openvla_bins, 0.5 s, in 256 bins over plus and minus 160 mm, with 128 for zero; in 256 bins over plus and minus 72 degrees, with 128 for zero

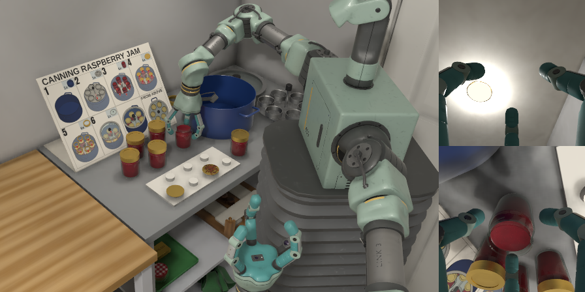R -117 -56 1538, -17 77 61, -12 60 -79, 72, tips 0 -44 146, 38 22 146, -38 22 146. L 70 121 750, 6 -81 -58, -19 -58 79, 72, tips 0 44 146, 38 -22 146, -38 -22 146. Base. Camera 926, 6 -81 -58

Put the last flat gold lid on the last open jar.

129 125 67 130 86 94 104 128 132 128 124 126 128 132 126 128 128 128 128 128 128 128 129 128 128 128 128 128 128 128 128 128 128 128 128
